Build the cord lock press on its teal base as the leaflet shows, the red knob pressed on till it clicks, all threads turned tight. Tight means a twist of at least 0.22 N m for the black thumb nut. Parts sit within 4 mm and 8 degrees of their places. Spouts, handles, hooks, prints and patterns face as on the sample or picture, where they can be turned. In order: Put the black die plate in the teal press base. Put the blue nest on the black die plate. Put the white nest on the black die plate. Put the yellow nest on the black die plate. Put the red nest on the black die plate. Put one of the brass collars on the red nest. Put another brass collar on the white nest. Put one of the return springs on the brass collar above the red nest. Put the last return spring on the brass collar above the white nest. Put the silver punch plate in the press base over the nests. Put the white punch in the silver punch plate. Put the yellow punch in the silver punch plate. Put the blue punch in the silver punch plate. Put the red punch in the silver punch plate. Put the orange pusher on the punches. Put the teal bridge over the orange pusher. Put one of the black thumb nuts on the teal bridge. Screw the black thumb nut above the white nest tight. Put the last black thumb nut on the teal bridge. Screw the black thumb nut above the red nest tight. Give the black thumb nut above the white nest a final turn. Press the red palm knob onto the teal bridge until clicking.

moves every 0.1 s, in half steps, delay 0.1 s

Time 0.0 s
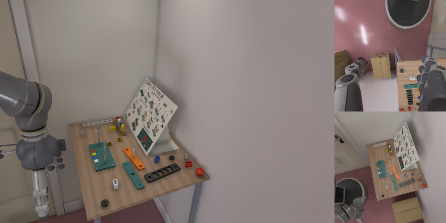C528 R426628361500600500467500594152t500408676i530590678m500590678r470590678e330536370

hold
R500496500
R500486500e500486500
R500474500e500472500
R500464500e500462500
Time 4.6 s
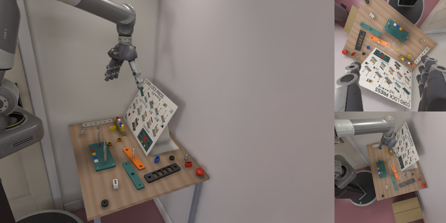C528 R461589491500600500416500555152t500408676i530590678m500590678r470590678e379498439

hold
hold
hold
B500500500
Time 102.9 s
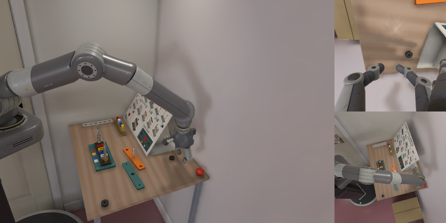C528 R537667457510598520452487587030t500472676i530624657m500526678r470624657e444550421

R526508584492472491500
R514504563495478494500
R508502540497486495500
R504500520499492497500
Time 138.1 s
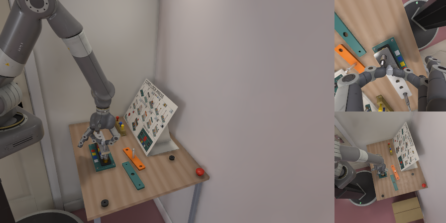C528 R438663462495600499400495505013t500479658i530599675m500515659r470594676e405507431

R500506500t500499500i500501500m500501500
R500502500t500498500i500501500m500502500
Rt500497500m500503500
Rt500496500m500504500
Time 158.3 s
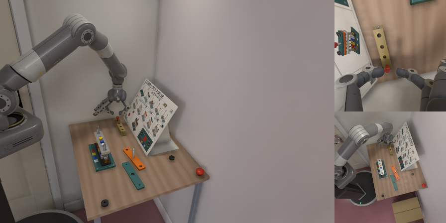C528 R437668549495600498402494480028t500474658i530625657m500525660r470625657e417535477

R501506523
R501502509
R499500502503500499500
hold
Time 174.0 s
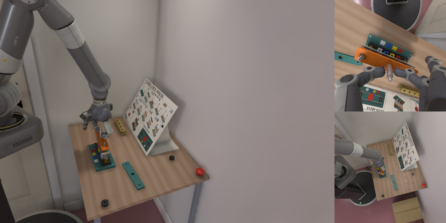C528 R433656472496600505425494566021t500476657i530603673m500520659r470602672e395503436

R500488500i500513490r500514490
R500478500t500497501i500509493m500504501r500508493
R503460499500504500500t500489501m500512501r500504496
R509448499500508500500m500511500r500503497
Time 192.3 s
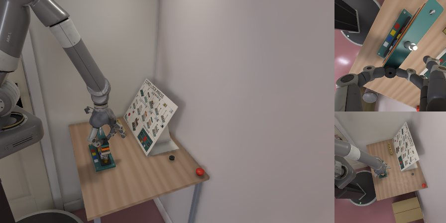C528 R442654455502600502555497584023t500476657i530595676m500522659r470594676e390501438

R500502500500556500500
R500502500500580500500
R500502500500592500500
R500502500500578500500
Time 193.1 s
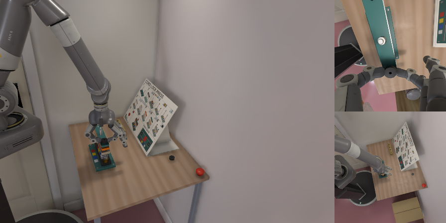C528 R442654455503600500598497519024t500476657i530595676m500523659r470594676e388501444

Rt500497500m500503500
Rt500495500m500504500
Rt500494501i500515492m500505500r500514493
R500498500i500520489r500517491
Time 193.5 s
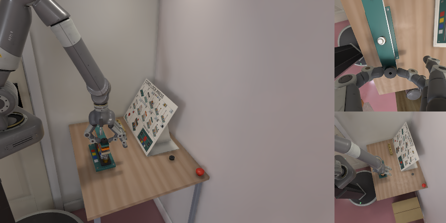C528 R442654455503600500598497519031t500472657i530595676m500527659r470595676e389502444

Ri500523486m500502501r500521488
Ri500515489r500515490
Ri500510492r500512491
R500492500i500506495r500508493
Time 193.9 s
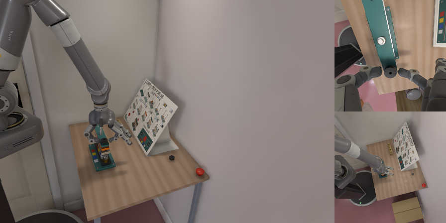C528 R442654455503600500598497519038t500468658i530620661m500529660r470618663e388501444

R499484497499498502500
R495478496495482511500i500501499
R490478493490464520500
R488486492490454526500r500501499
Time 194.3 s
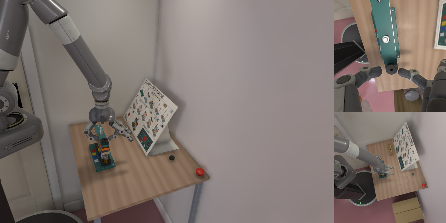C528 R441650454498600497596503528038t500468658i530624658m500529660r470624657e387501443

R486494491492454527500i500502498
R490504493494468519500
R491510495496484511500
R492510498498494506500
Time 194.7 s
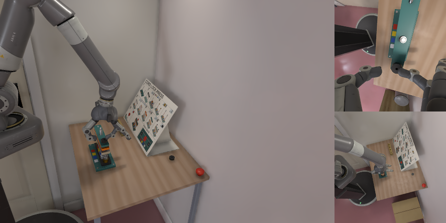C528 R439649452484598490582519553038t500468658i530623659m500529659r470625657e391503444

R494510498m500501502
hold
hold
R498508487m500502503
R501510477m500502504
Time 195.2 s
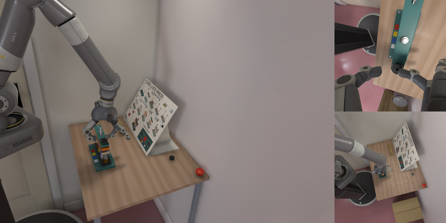C528 R439649452484598489581519555038t500468658i530623659m500529658r470625657e392503445

R492510472
R479508474m500503505
R469508490m500504505
R467510506m500504505
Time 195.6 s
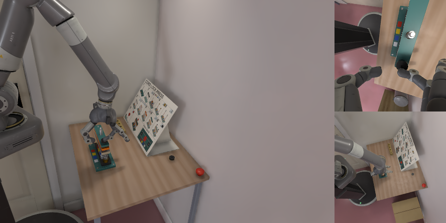C528 R437649448484598489581519555037t500468658i530623659m500528658r470625657e391502443

R476510524m500505505
R488510532
R507510531m500507505
R520510523
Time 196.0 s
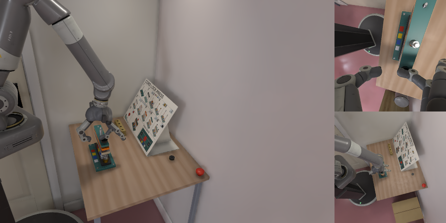C528 R433649452484598489581519555035t500468658i530623659m500526659r470625657e389501444

R529508507m500510506
R533508489m500512506
R523508474m500513506
R507510464m500513506
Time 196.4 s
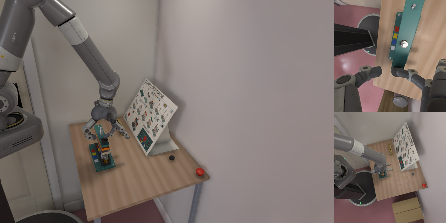C528 R438649454484598489581520555034t500468658i530623659m500525659r470625657e392503445

R489510467m500513506
R476510476m500513506
R467512492
R464512508
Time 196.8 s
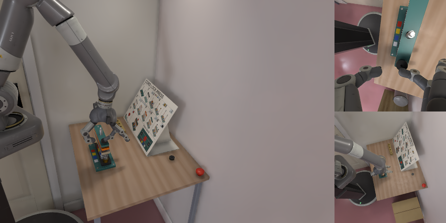C528 R438649448484598490581519555040t500468658i530623659m500532660r470625657e391502443

R473514525m500507506
R487512536m500506506
R506512533
R520512523
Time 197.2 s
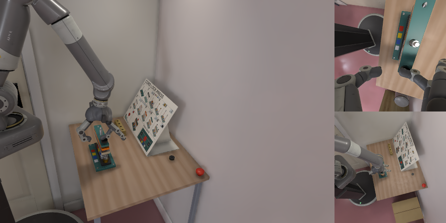C528 R433649451485598490582519554040t500468658i530623659m500531660r470625657e388501443

R527512508
R530512492
R522510476
R509512465m500513506
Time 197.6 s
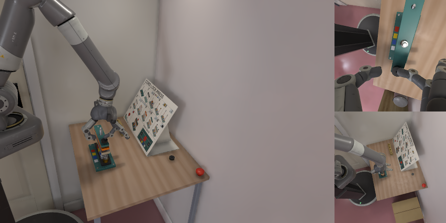C528 R438649454484598489581519555035t500468658i530623659m500527660r470625657e392503445

R489512467m500513506
R474512475
R467512492
R464514508m500508505
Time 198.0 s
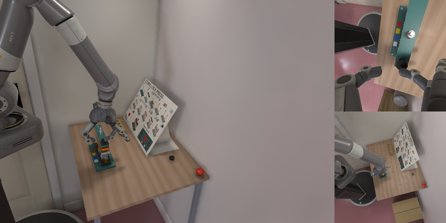C528 R438649448485598490581518555041t500468658i530623659m500532660r470625657e391502443

R473514525m500507505
R487514536m500507505
R506514533m500507505
R519512525
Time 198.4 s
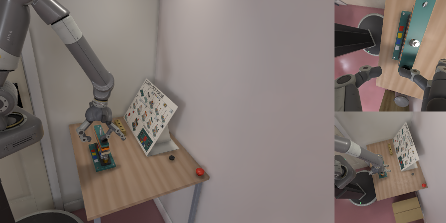C528 R433649451485598490582518555040t500468658i530623659m500531660r470625657e388501443

R527512508
R530512492
R522510477m500512506
R508510467
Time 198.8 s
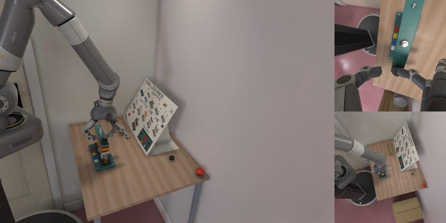C528 R438650454484598489581519555036t500468658i530623659m500527660r470625657e392503445

R489510467m500512506
R474512475m500512505
R467512492
R464514508m500507505
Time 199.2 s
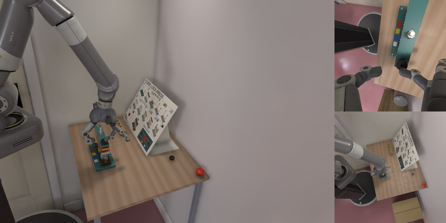C528 R438649448485598490581518555042t500468658i530623659m500533660r470625657e391502443

R471514525m500505505
R485514535m500504505
R506514533
R519512525m500505505
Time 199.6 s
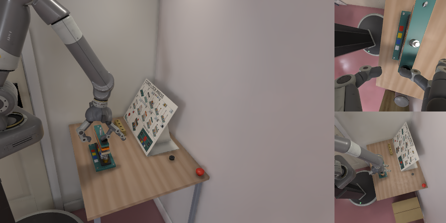C528 R433649451485598490582518554040t500468658i530623659m500531660r470625657e388501443

R527512508
R530510492m500510505
R522510476m500512505
R508510467
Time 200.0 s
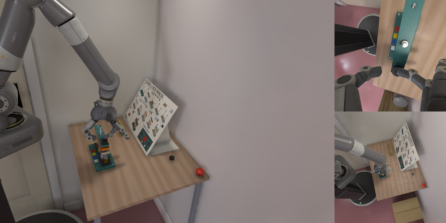C528 R438650454484598489581519555035t500468658i530623659m500526660r470625657e392503445

R489510467m500512505
R476512476m500511505
R467512492
R464512508
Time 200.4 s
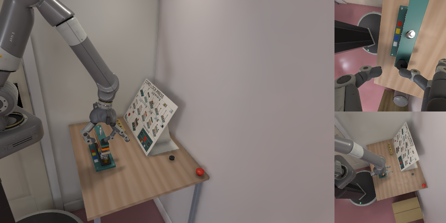C528 R438650448484598490581519555041t500468658i530623659m500532660r470625657e391502443

R471512525m500505505
R487512536
R507512531m500505505
R520512523
